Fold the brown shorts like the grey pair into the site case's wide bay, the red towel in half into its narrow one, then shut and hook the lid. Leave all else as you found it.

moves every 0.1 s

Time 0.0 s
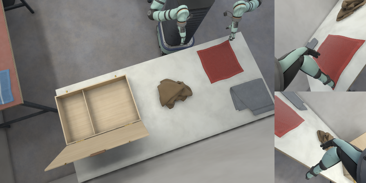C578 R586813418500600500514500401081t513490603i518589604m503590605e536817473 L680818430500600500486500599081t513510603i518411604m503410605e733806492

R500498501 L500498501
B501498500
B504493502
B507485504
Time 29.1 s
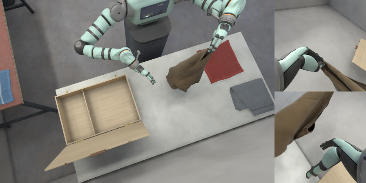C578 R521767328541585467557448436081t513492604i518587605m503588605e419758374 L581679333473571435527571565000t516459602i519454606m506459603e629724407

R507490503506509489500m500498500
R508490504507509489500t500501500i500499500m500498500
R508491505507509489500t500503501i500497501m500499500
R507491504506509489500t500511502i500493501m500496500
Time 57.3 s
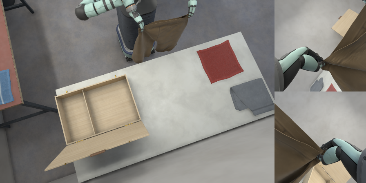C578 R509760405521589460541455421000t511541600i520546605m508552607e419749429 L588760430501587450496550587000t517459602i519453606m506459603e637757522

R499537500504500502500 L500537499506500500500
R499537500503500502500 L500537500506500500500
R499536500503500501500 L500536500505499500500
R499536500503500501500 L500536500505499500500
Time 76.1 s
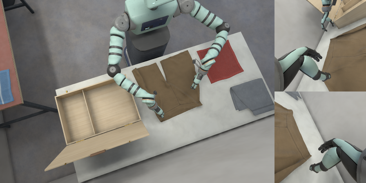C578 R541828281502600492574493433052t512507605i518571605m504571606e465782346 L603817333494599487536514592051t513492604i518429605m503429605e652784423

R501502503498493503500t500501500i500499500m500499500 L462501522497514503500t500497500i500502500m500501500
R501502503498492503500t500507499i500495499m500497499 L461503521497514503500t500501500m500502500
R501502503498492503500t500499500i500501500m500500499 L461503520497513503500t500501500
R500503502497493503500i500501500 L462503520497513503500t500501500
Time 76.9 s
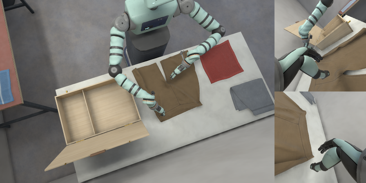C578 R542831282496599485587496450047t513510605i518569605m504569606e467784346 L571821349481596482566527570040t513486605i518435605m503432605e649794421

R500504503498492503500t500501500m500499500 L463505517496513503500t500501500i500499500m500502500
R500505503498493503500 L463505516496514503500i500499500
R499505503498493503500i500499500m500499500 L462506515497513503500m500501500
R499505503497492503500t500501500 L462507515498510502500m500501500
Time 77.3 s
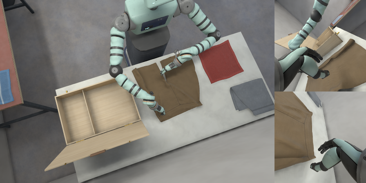C578 R542834283493598481593500462045t513511605i518568605m504568605e468785346 L552824357472594481579534552038t513486604i518435605m503435605e643801417

R499506503497491502500t500502500i500498500m500499500 L463509514499509502500t499500500i500501500
R499506503497490502500t500507500i500496500m500497500 L463511513499509502500t500499500
R499507503497491502500t500502500i500498500m500499500 L463513513499508502500t500498500
R499508503497491502500t500499500i500501500 L462514512499508502500t501493499i500504500m500502500
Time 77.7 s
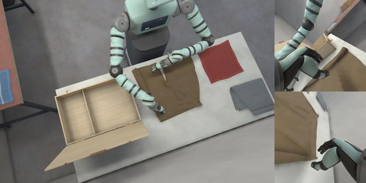C578 R542837283492597476597501474039t513514605i518565605m504566605e468788347 L538829362468593484583536542038t512486605i518436605m503435605e633808412

R500509503497491502500t500498500i500501500 L462515511499509503500t500498500i500501500m500501500
R499510503496491502500 L463517511499509502500t500492499i500505500m500503500
R499510504496491502500i500499500m500499500 L463519511499508502500t500502500i500500501m500501500
R499510504497490502500 L463519510499508502500e471517494
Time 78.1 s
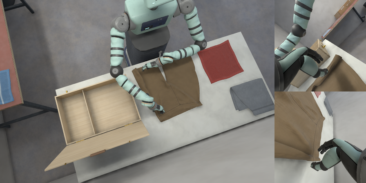C578 R542843284493595469599504490041t513513605i518566605m504566605e469791348 L519838367462592488587540529029t513480604i518439605m503438605e622816408

R499509503498491501500t500501500 L468516508499507502500i500499500
R500507503498494501500 L476513506499506502500
R500504502498497501500 L485508505
L494502503500501500500
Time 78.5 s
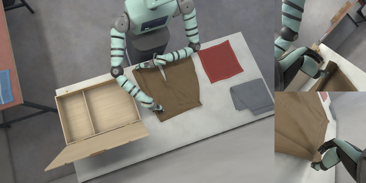C578 R541847284495594466600505500039t513514605i518565605m504565605e469794348 L507844370459591490588542521033t513484604i518438605m503438605e613820406

hold
hold
R500498502
hold
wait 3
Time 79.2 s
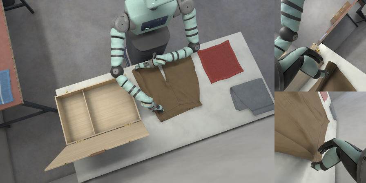C578 R541847285495594466600505500039t513514605i518565605m504565605e469794348 L507845370459591491589542520033t513484604i518438605m503438605e612820406

R501498501 L501499500
hold
L501499501
hold
hold
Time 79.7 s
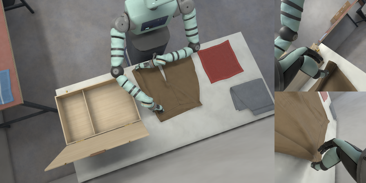C578 R542847284495594466600505500039t513514605i518565605m504565605e469794348 L507845370459591491589542520033t513484604i518438605m503438605e612820406

R500499501500499499500 L500503502
R500501501500499497500 L499508503
R500504502500500496500 L498511503
R499507502500501495500 L496513502
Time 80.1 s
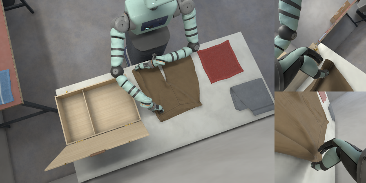C578 R542849284500594466600500500039t513514605i518565605m504565605e469795349 L507849370459591491588542520033t513484604i518438605m503438605e612821407

R499509502500500495500 L495511501
R499510501500500495500 L494508500
R499511501 L491505498
R500510502 L488502498
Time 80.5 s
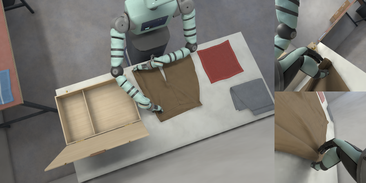C578 R541854284505594466600495500039t513514605i518565605m504565605e468800351 L504853369459591491589542520033t513484604i518438605m503438605e608823407

R500506502 L488500498
R500502501 L492498499
L496498500
R501498502 L499498501
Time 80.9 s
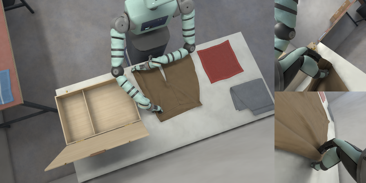C578 R541856284505594466600495500039t513514605i518565605m504565605e469801351 L500853368459591491589542520033t513484604i518438605m503438605e605823406

hold
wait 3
Rt500505500i500497500m500498500 Lt500495500i500503500m500502500
Rt500502500i500498500 Lt500498500
Rt500506499i500496499m500498499 Lt500495499i500504499
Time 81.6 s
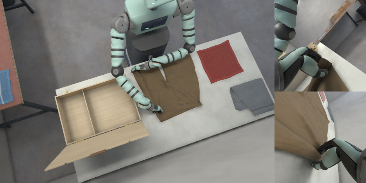C578 R541856284505594466600495500035t513516605i518563605m504564605e469801351 L500853368459591491589542520029t513481604i518440605m503439605e605823406

Rt501516496i500490498m500494498 Lt501483496i500512497m500506498
Rt500501500i500499500m500498500 Lt503470488i499520493m500511496
Rt501511498i500493499m500496500 Lt504468485i499522492m500513496
Rt499494501i500502501m500500501 Lt502482492i499512495
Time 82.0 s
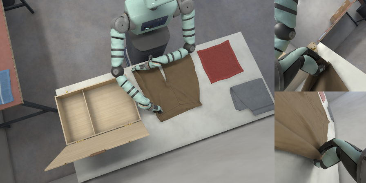C578 R541856284505594466600495500023t513524603i518558604m504560605e469801351 L500853368459591491589542520000t514463599i517452602m503449602e605823406

Rt500500501i500500501 Lt501492497i500509497m500503500
Rt500503500i500498500m500498500 Lt501498501i500506499m500500502
Rt501509498i500494499m500497499 Lt501501501i501505499m500499501
Rt501513496i500491498m500495499 Lt500504502i500502500m500498501
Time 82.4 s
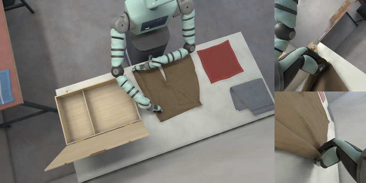C578 R541856284505594466600495500017t513528603i518555605m504558605e469801351 L500853368459591491589542520000t513463600i517452604m503450603e605823406

Rt500507498i500495499 Lt500509503i500497501m500496501
Rt500501500i500499500m500498500 Lt499512504i500493502m500495502
R500499502t499496502i500502501 Lt499511502i500493501
Rt499495502i500503501m500500501
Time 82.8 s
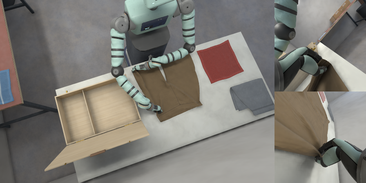C578 R541856284505594466600495500007t514533602i518551604m504555604e469801351 L500853368459591491589542520013t513472604i518448605m503446605e605823406

Lt500503500
Rt500497501
Lt500499501i500501500m500501500
Rt500498501 L500498501t501495499i500503499m500502499
Rt500496501i500502501 Lt500498500i500501500m500501500
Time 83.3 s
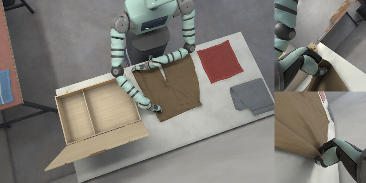C578 R541856284505594466600495500013t513528604i518553605m504555605e469801351 L500853368459591491589542520017t513476604i517446605m503446605e605823406

Rt500495501 Lt501494498i500503499m500502499
Rt500498500i500500501m500498500 Lt501486495i500509497m500505498
Ri500499500 Lt503474488i499517493m501510496
Rt500503500i500497500m500498500 Lt504470483i499520491m501511495
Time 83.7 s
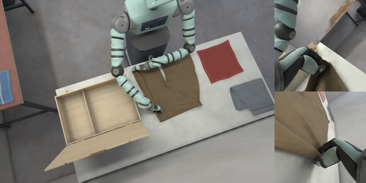C578 R541856284505594466600495500017t513525604i518554605m504554605e469801351 L500853368459591491589542520003t513466601i517452603m503449604e605823406

Rt500504499i500497499 Lt504474484i499518491m501509496
Rt501513496i500491497m500496498 Lt504474484i500519490m500507497
Rt500502500i500498500m500499500 Lt504476486i498519491
Rt501508498i500495499m500497499 Lt503479489i498517493m500507498
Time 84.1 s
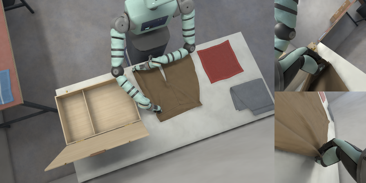C578 R541856284505594466600495500004t513532603i518547604m504551604e469801351 L500853368459591491589542520000t513463601i518452603m504453602e605823406

Rt501514495i499491497m500495499 Lt503483492i499515494m500505499
Rt503521490i499486494m500492497 Lt502485493i497513495m500505499
R501499501t503521489i499485493m500492497 Lt502487494i496511496
Rt504524486i499482491m500491496 Lt503485493i498513495m500506498
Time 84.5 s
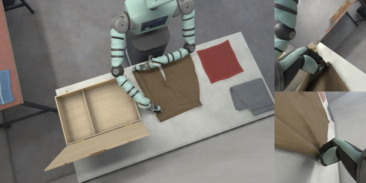C578 R541856284505594466600495500000t513535602i517546604m503549604e469801351 L500853368459591491589542520000t512462601i518453604m503454604e605823406

Rt505530481i499478488m501489494 L500498501t504481491i498515493m501507497
Rm501488495 Lt504477488i498518491m501509496
Rt505531480i499477487m501487494 Lt506471481i498523487m501512494
Ri499476487 Lt507470480i499524486
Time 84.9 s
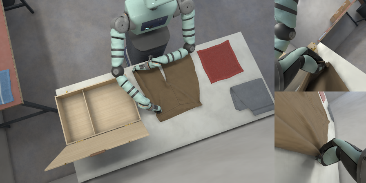C578 R541856284505594466600495500000t513535602i517546604m505549605e469801351 L500853368459591491589542520000t511462602i517453605m503454604e604823406

Rt505532479 Lm501513493
Rm498487493
Lt507470479i498524486
Ri498476486m499486493 Lt507469479
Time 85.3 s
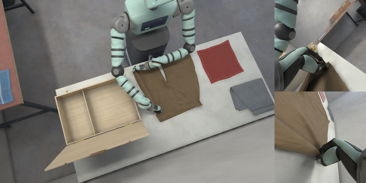C578 R541856284505594466600495500000t512535602i517546604m503549605e470801351 L500853368459591491589542520000t511462602i518454604m501455604e604823406

Rt506533479
hold
Li498525486m504513493
hold
R500497502 L501496501
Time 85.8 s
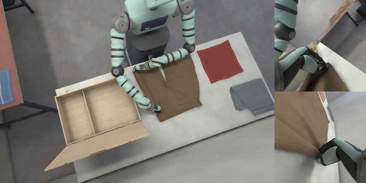C578 R541856284505594466600495500000t513535602i518545604m507549605e469801351 L500853368459591491589542520000t511462602i518455605m501455604e604823406

R500494502 L503490502
R501489502 L505483503
R502483502e498490496 L507477504
R502481502500500501500 L510474505
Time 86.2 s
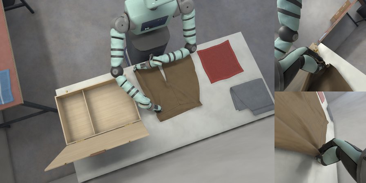C578 R542852284505594466600495500000t513536602i518545604m507549605e468799350 L502847369459591490589542521000t511462602i518455605m501455604e607821405

R503482503500499503500 L512473506
R504482502500499505500 L513474506
R506482503500499507500 L514475506
R507482504500499508500 L515476507
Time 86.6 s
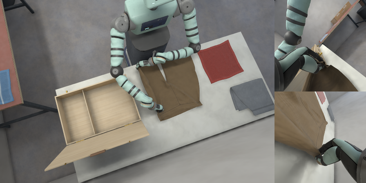C578 R543845285498594466600502501000t513536602i518545604m507549605e469793348 L507836371459591490589542521000t511462602i518455605m501455604e613816403

R508483505500499509500 L517477508
R509483505501499508500 L518477508
R509484505501499508500 L519478509e519489504
R509486505500499508500 L519481508
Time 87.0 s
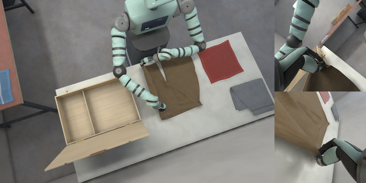C578 R547839286487594467599515503000t514535602i518545604m507549605e475787346 L515826374459591490588542521000t511462602i518455605m501455604e621811404

R507488505500499506500 L515486507
R505492504500500503500 L509491505
R502496502500500502500 L504495503
hold
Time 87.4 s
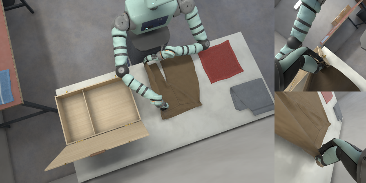C578 R549836287481593467598521503000t514535603i518545604m507549605e479784346 L520822376459591490588542521000t511462602i518455605m501455604e626808405

L499499501
hold
hold
R504493503500500506500 L505494503
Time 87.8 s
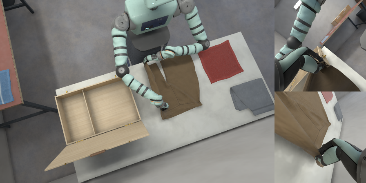C578 R549836287481593467598521504000t514535603i518545604m507549605e479784346 L520822376459591491588542521000t511462602i518455605m501455604e626808405

R508487504500499512500 L511489505
R511485505500499515500t505533478 L514487506
R510486505500499514500 L513488507
R506490503500500509500 L508492505
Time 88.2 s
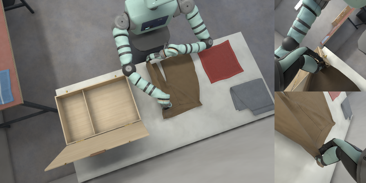C578 R552831288464587467592540505000t514535603i518545604m507549605e492778347 L525818377459591490588542520000t511462602i518455605m501455604e631805407

hold
hold
hold
hold
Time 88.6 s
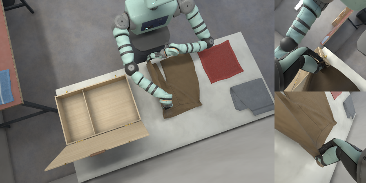C578 R552830288461586468590542505000t514535603i518545604m507549605e494777347 L526817378459591491588542520000t511462602i518455605m501455604e632804407

hold
hold
B500501500
R499498502 B500507500
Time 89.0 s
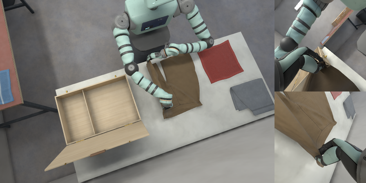C578 R553830289461586468590542505000t514535603i518545604m507549605e494777347 L526817378459591491588542520000t511462602i518455605m501455604e632804407

B500518500
B500531500
B500542500
B500551500
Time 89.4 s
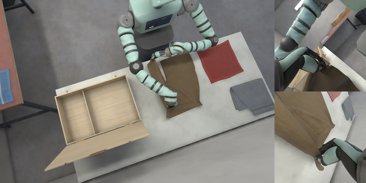C578 R564830292462587468591542505000t514535603i518545604m507549605e506777351 L537817381460591491589541521000t511462602i518455605m501455604e644804411

B500557500
B501561500
B501563500
B500560500
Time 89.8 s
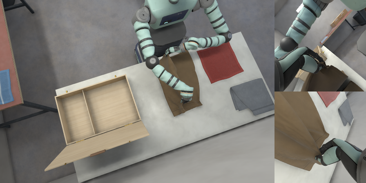C578 R586830300461586467590542505000t514535603i518545604m507549605e531777359 L560817389459591491588542520000t511462602i518455605m501455604e669804419

B500555501
B500548501
B500539500
B500527500
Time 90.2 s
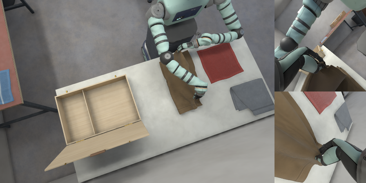C578 R611830308461586467590543505000t514535603i518545604m507549605e552777366 L585817397459591490588542520000t511462602i518455605m501455604e689804426

B500514500
hold
hold
hold
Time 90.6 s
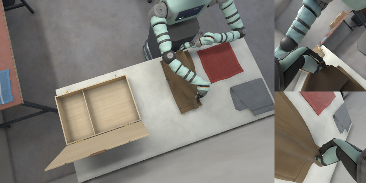C578 R614830308461586468591542505000t514535603i518545604m507549605e555777367 L587817398459591491589542521000t511462602i518455605m501455604e693804427

hold
hold
hold
hold
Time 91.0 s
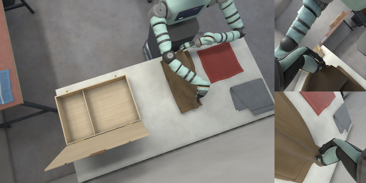C578 R614830309461586467590542505000t514535603i518545604m507549605e555777367 L587817398459591490588542521000t511462602i518455605m501455604e693804427

hold
hold
hold
hold
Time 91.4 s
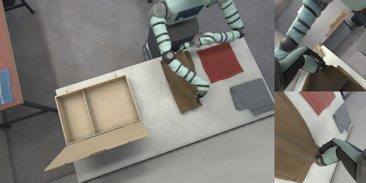C578 R614830309461586468590542505000t514535603i518545604m507549605e555777367 L587817398459591491588542521000t511462602i518455605m501455604e693804427

hold
hold
hold
hold
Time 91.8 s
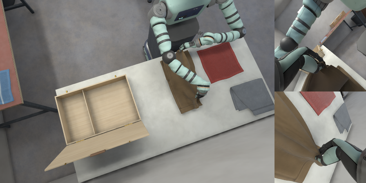C578 R614830309461586468590542505000t514535603i518545604m507549605e555777367 L587817398459591491588542521000t511462602i518455605m501455604e693804427

R501501503 L503503503
R503504504499500500500 L507508504
R505508505498499500500 L511512506
R506510506498499500500 L514516507
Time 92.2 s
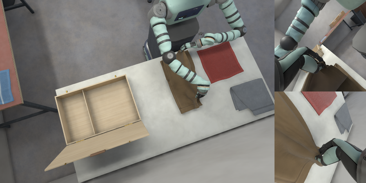C578 R616833310461586466590542505000t514535603i518545604m507549605e556778367 L591822399459591490588542521000t511462602i518455605m501455604e695806431

R506511506498499500500 L515519507
R506512506498499500500 L514520507
R505513506498499499500 L512520506
R504512505498499499500 L511519506
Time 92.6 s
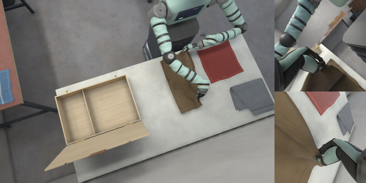C578 R619839311462585463591542505000t514535603i518545604m507549605e557782368 L597831402459591490588542521000t511462602i518455605m501455604e700809439

R504512505 L511520506500499500500
R504513505499500500500 L511521506500497501500
R504513504498499500500 L511522505499497502500
R503512504498499500500 L509522505499497502500
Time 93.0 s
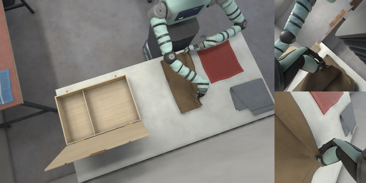C578 R621845313463584461591542505000t514535603i518545604m507549605e559785369 L602840403457590489587544523000t511462602i518455605m501455604e703813449

R503512505 L508522505499497501500
R502513504499500500500 L508522504499497501500
R501510503 L506518504500497501500e500509516
R500506503499499500500 L504513503500498501500
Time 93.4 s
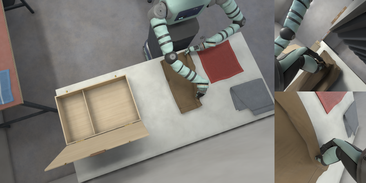C578 R622851314463584460590543504000t514535603i518545604m507549605e561788371 L606850405456589486584546527000t511462602i518455605m501455604e704817457

R500502502
R499500501 L499500501
hold
hold
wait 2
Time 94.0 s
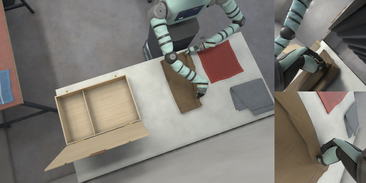C578 R622852314463583459590542505000t514535603i518545604m507549605e561789371 L606851405456588486584547527000t511462602i518455605m501455604e704818458

R498498501 L498499500
R497498501
hold
hold
